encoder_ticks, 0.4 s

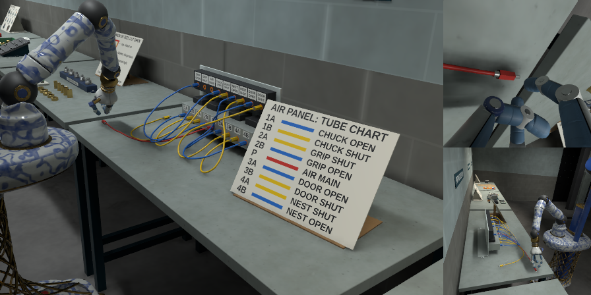R joints 1 46 38 108 4 17 -66, 461 348 46, 3 52 -85, 5 85 53, 29, tips 0 28 103, 17 9 146, -16 10 147. Torso joints 563. Base. Camera -236 -1452 609, 56 75 -36, 81 -59 2
2054,2574,2482,3273,2098,2242,1294,29,0,28,103,17,9,146,-16,10,147,563,0,0,2048

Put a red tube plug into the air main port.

2028,2572,2455,3263,2090,2255,1305,29,0,28,102,17,9,146,-16,10,146,563,0,0,2048
